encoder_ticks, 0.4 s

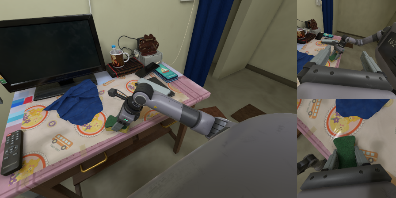R joints 33 27 -38 105 -132 78 -8, 487 -106 23, 35 44 -83, 79 -62 0, 49. L joints 40 47 -20 116 120 -65 142, 397 121 302, 5 -98 -19, -100 -6 2, 94. Torso joints 299. Camera 129 -43 469, 63 -39 -67, -52 -85 0
2421,2358,1619,3242,545,2941,1962,49,2508,2583,1825,3364,3417,1314,3663,94,299

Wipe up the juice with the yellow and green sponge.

2391,2360,1639,3271,424,2953,2134,47,2509,2583,1824,3364,3417,1314,3663,94,299
